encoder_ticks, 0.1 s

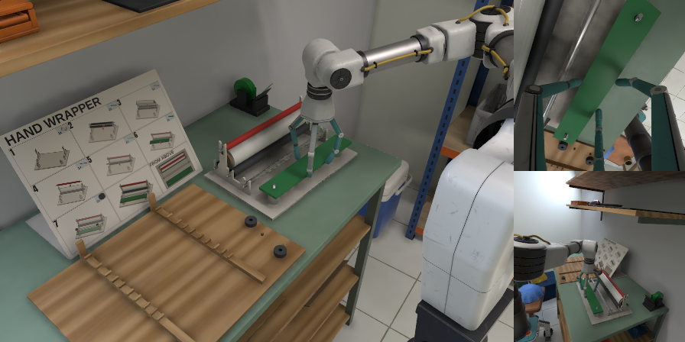R joints 89 57 -100 119 84 -81 -122, 510 -244 904, -1 0 -100, -100 -8 1, 78, tips 0 -48 200, 38 21 200, -39 21 200. Torso joints 386. Base. Camera -79 510 1616, 57 -54 -62, -68 -73 1
3065,2694,908,3404,2998,1130,665,78,0,-48,200,38,21,200,-39,21,200,386,0,0,2048

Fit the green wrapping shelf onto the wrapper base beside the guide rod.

3100,2693,925,3428,3037,1097,661,96,0,-56,200,47,27,200,-48,27,200,387,0,0,2048
